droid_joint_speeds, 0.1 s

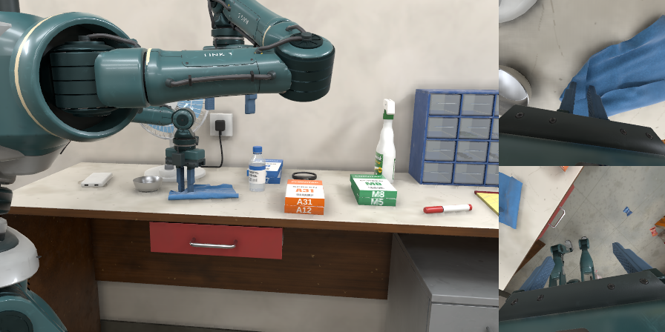R joints 92 43 -63 114 -76 115 -105, 380 -172 395, 0 0 -100, 0 -100 0, 110. L joints 71 31 -84 78 75 -83 64, 529 171 121, 0 0 -100, 30 -95 0, 22. Torso joints 373. Base. Camera -247 -827 469, 71 67 -22, 69 -72 1

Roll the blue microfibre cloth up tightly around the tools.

[0.00, 0.00, 0.00, 0.00, 0.00, 0.00, 0.00, 0.00, 0.00, 0.00, 0.00, -0.01, 0.00, 0.00, 0.00, 0.85, 0.000, 0.000, 0.000, 0.00]
